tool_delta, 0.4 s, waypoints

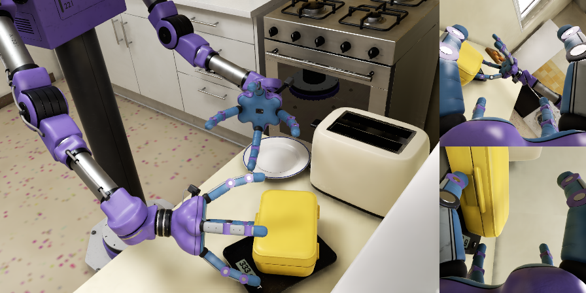R -2 711 646, 99 14 -5, 6 -70 -71, 195, tips 0 -109 179, 109 0 179, 0 110 179, -109 0 179. L 11 634 913, -22 -17 -96, 8 -98 15, 195, tips 0 110 179, 110 0 179, 0 -110 179, -110 0 179. Camera 832, -7 60 80, 99 11 0

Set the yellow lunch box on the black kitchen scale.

R499501501500500500500t500501501i500500501m500501500r499500500 L499501498499499500499t500500500i500500500m500500500r500500500
